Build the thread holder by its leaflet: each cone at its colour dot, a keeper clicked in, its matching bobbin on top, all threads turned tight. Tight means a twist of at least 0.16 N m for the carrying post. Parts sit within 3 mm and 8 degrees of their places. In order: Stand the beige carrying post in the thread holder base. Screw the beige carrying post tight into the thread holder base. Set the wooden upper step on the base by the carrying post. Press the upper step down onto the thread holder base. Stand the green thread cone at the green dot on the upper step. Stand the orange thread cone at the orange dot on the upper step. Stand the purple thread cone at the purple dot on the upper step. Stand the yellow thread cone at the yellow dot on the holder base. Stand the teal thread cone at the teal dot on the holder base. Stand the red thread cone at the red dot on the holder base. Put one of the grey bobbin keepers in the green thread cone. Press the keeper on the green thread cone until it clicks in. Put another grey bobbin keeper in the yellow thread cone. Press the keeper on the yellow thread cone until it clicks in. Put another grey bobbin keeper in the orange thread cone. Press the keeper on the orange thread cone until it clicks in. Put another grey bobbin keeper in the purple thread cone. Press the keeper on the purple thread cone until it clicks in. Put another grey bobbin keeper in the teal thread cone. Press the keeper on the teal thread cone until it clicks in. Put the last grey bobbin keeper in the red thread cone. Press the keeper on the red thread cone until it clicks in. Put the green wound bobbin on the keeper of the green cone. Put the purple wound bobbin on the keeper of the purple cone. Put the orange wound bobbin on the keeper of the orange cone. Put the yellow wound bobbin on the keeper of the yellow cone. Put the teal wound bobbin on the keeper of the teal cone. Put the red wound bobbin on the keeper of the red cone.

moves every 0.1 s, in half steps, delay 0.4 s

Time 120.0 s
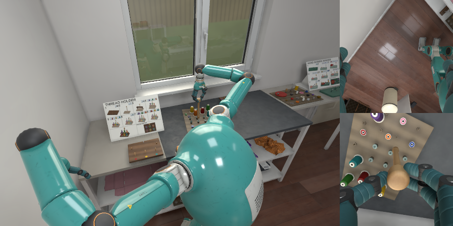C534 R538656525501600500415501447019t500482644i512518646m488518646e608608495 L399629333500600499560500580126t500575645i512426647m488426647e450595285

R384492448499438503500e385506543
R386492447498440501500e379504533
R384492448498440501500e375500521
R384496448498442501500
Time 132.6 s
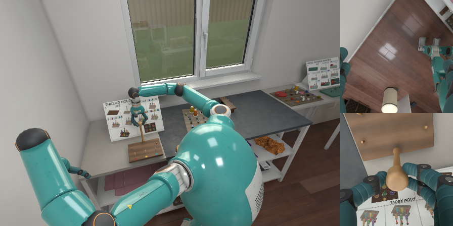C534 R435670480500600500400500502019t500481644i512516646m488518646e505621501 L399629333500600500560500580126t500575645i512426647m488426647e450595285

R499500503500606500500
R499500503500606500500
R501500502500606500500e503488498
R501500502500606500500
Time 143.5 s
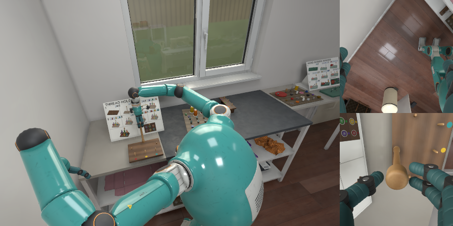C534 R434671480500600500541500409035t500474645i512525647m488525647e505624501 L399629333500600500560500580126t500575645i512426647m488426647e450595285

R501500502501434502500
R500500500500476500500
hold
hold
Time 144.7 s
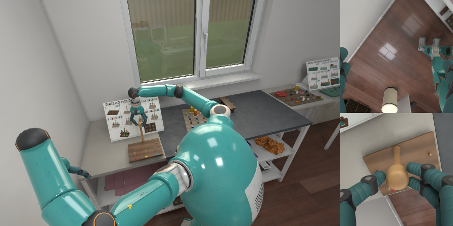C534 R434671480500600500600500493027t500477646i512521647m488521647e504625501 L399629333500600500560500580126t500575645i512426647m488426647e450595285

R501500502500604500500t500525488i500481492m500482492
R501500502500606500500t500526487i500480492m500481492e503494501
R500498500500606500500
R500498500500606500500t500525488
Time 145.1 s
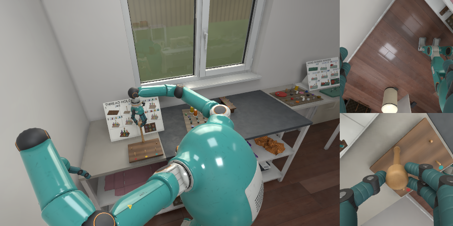C534 R434671480500600500587500450023t500479646i512519647m488518647e504624501 L399629333500600500560500580126t500575645i512426647m488426647e450595285

R500498500500606500500e502492499
R500498500500606500500
R499498498500606500500
R499498498498604501500e503492501
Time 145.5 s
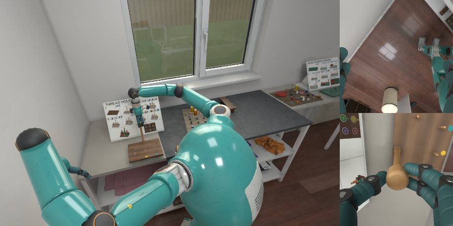C534 R434671480500600501527501404019t500481645i512518646m488517646e505623501 L399629333500600500560500580126t500575645i512426647m488426647e450595285

R499498498500604500500
R499498498500606500500
R499498498500606500500
R499498498500606500500e502490499
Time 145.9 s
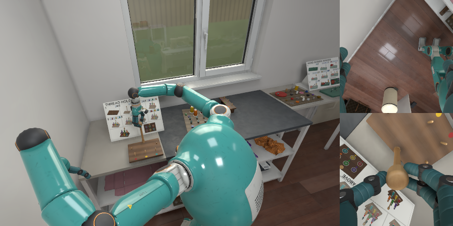C534 R434671480501600501459501409019t500481645i512518646m488517646e505623501 L399629333500600500560500580126t500575645i512426647m488426647e450595285

R499498498500606500500
R497498499501606502500
R497498499500606500500
R497498499500606500500e501490497
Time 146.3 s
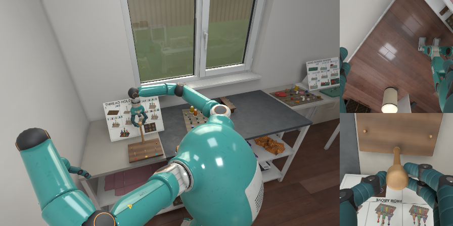C534 R435671480501600500404501473019t500481645i512518646m488517646e505622501 L399629333500600500560500580126t500575645i512426647m488426647e450595285

R497498499500606500500
R498498501501606502500
R498498501500606500500e502490499
R497498502500606500500
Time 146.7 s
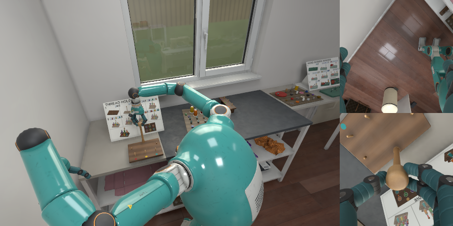C534 R435671480501600500413500549019t500481645i512518646m488517646e505620501 L399629333500600500560500580126t500575645i512426647m488426647e450595285

R497498502500606500500
R498498501501606502500
R498498501501606502500e504490500
R499498503500600500500
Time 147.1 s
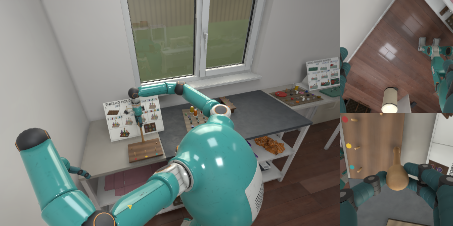C534 R435671480501600500473500596019t500481645i512518646m488517646e505618501 L399629333500600500560500580126t500575645i512426647m488426647e450595285

R499498503500562500500
R498498501500524500500
hold
hold
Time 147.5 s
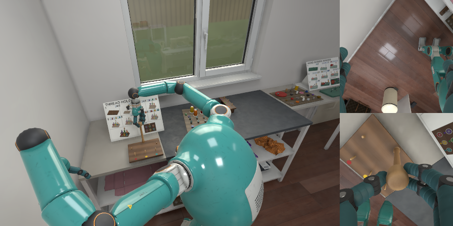C534 R434671480500600500549500587019t500481645i512518646m488517646e505617501 L399629333500600500560500580126t500575645i512426647m488426647e450595285

R499498503498494501500t500519492i500485495m500486495
R499498503498482501500t500507498i500495499m500495499
R501498502501450502500t500499500i500501500m500501500e501500502
R501500502501416502500t500498500i500502500m500502500
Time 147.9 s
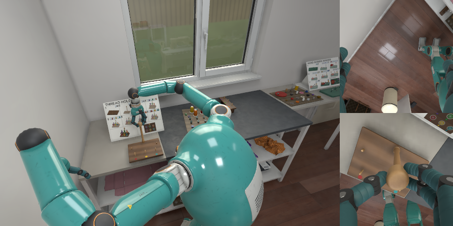C534 R434671480500600500572500570019t500481645i512518646m488517646e505616500 L399629333500600500560500580126t500575645i512426647m488426647e450595285

R501500502500394500500t500497500i500503500m500503500e501504502
R501502502500388500500t500497500i500504500m500504500
R500500500501386502500t500496500i500505500m500505500
R502500499501386502500t500496500
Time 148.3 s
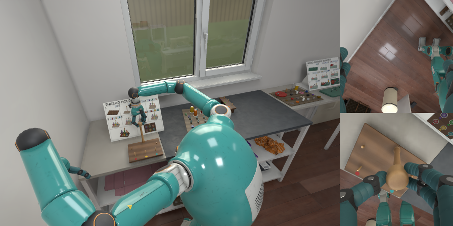C534 R434671480500600500559500581022t500479645i512519647m488518647e506617501 L399629333500600500560500580126t500575645i512426647m488426647e450595285

R502500499502386499500t500498500m500503500e500504500
R500500500502386499500
R500500500501386502500
R501502502501386502500e502506503
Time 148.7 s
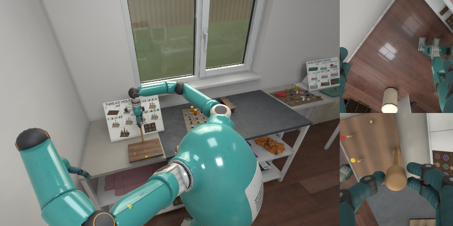C534 R434671480499600500482500598030t500475645i512523647m488523647e506618501 L399629333500600500560500580126t500575645i512426647m488426647e450595285

R501500502500386500500
R500498500500386500500
R500500500500386500500
R498500501503384501500e500502500
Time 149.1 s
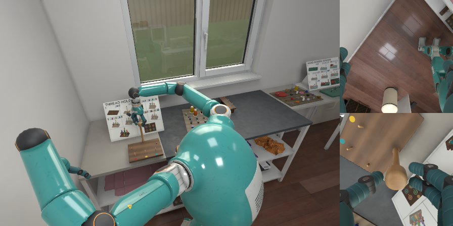C534 R434671480499600500415499552035t500473646i512525647m488525647e506620502 L399629333500600500560500580126t500575645i512426647m488426647e450595285

R498502501503386501500
R500500500501386502500
R500498500500386500500
R501500502502386499500e499500498
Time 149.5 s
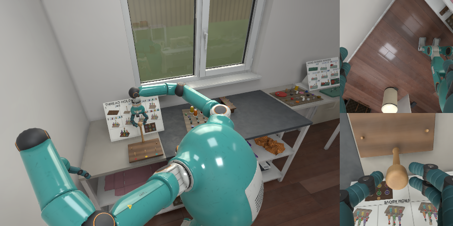C534 R435671480499600499405499470035t500473646i512525647m488525647e506622502 L399629333500600500560500580126t500575645i512426647m488426647e450595285

R500500500503386501500
R499500498501386502500
R499502498500386500500
R498500501500386500500e499500498
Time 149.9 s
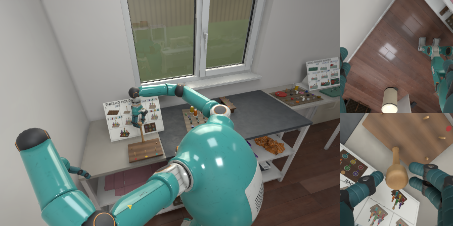C534 R434671480499600499459499409035t500473646i512525647m488525647e505623502 L399629333500600500560500580126t500575645i512426647m488426647e450595285

R500500500501386502500
R500498500501386502500
R500502500503386501500
R500500500503394501500
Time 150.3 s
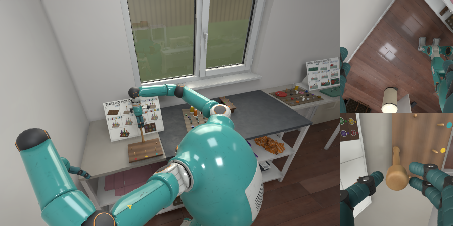C534 R434671480500600499542500409035t500473646i512525647m488525647e505624502 L399629333500600500560500580126t500575645i512426647m488426647e450595285

R499500498500432500500e500498500
hold
R500500500500496500500
hold
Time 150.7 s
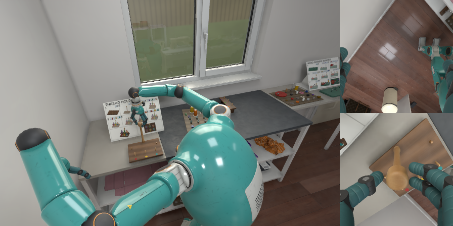C534 R434671480500600500596500471035t500473646i512525647m488525647e505625502 L399629333500600500560500580126t500575645i512426647m488426647e450595285

hold
R501500502500506500500t500504500i500496500m500496500
R500500500500510500500t500505500i500495500m500495500
R500500500500514500500t500505500i500495500m500495500
